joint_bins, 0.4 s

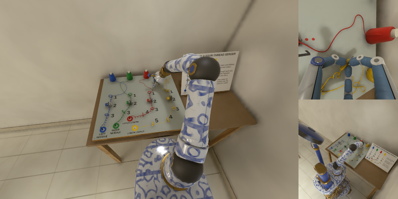R joints 21 41 23 90 5 27 19, 679 16 811, 42 25 -87, 81 -54 24, 9, tips 0 -14 132, 10 5 131, -12 7 132. Torso joints 408. Base. Head -6 51. Camera 15 143 1426, 62 -7 -78, -11 -99 0

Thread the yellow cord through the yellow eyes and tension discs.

192 136 196 149 143 114 57 14 128 128 128 128 128 128 128 128 128 128 128 128 128 128 128
